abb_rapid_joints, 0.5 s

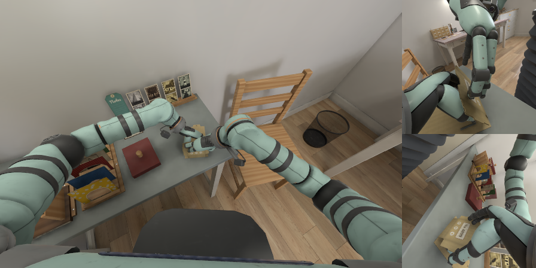R joints 33 25 -44 116 70 -84 -15, 383 13 70, 37 5 -93, -13 99 0, 75, tips 13 -5 104, 18 84 106, 3 83 105. L joints 51 35 -59 83 121 -74 -6, 394 35 18, -50 -9 -86, -24 97 3, 39, tips 13 -13 105, 18 -66 106, 4 -65 105. Torso joints 286. Base. Head 2 52. Camera 108 3 582, 55 2 -84, 4 -100 0
T_ROB_R: MoveAbsJ [33.3,24.6,-43.7,115.6,69.7,-84.5,-15.4], vmax, fine, tool0;
T_ROB_R: g_MoveTo 75.5;
T_ROB_R: Set_thumb [13.0,-4.6,104.4];
T_ROB_R: Set_index [17.7,83.6,105.6];
T_ROB_R: Set_middle [3.1,83.3,105.2];
T_ROB_L: MoveAbsJ [50.5,34.9,-59.1,82.6,120.7,-73.9,-6.3], vmax, fine, tool0;
T_ROB_L: g_MoveTo 39.5;
T_ROB_L: Set_thumb [12.8,-13.1,104.6];
T_ROB_L: Set_index [17.7,-65.7,105.6];
T_ROB_L: Set_middle [3.7,-64.7,104.6];
Set_torso [286.1];
Set_base [0.0,0.0,0.0];
Set_head [2.2,52.0];

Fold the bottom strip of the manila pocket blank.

T_ROB_R: MoveAbsJ [25.9,26.3,-46.8,125.3,63.5,-86.2,-11.1], vmax, fine, tool0;
T_ROB_R: g_MoveTo 75.6;
T_ROB_R: Set_thumb [12.9,-4.7,104.3];
T_ROB_R: Set_index [17.7,83.0,105.3];
T_ROB_R: Set_middle [3.5,84.0,105.2];
T_ROB_L: MoveAbsJ [45.5,40.2,-59.6,94.5,103.5,-57.7,10.4], vmax, fine, tool0;
T_ROB_L: g_MoveTo 40.8;
T_ROB_L: Set_thumb [12.9,-12.6,104.7];
T_ROB_L: Set_index [17.7,-65.9,105.6];
T_ROB_L: Set_middle [1.7,-67.9,106.7];
Set_base [0.0,-0.3,0.0];
Set_head [2.2,51.8];
